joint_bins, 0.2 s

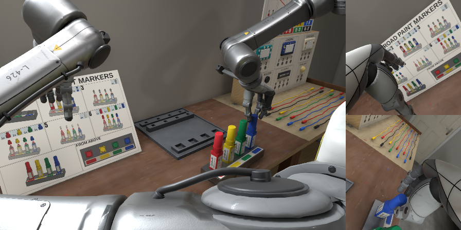R joints 115 65 -121 116 -89 93 -25, 479 -324 157, -1 -4 -100, -4 -100 4, 30, tips 15 27 134, 26 74 135, 6 74 135, -11 45 64. L joints 64 61 -39 123 61 -98 65, 635 228 274, 0 0 -100, -100 0 0, 104, tips 9 10 133, 25 -112 135, 7 -113 135, -11 -113 131. Torso joints 691. Base. Camera 41 371 530, 70 -56 -44, -61 -79 3

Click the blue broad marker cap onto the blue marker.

138 135 131 130 134 137 122 79 128 127 128 128 129 128 128 129 128 128 128 131 128 128 128 128 128 128 128 255 128 128 128 128 128 128 128 128 128 128 128 128 128 128 128 128
